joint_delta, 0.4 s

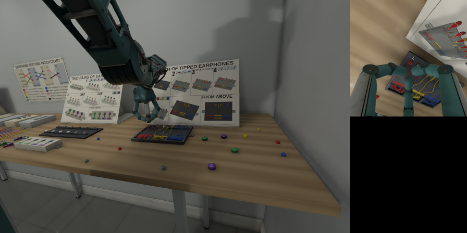R joints -67 39 58 40 -91 99, 218 498 40, 0 0 -100, 87 -50 0, 15, tips 0 -16 136, 14 8 137, -14 8 136. Torso joints 685. Base. Camera 195 -172 255, 20 93 -30, 97 -24 -10

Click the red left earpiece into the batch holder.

R501505482501512495499t500500499i500499500m500500500 B500500500
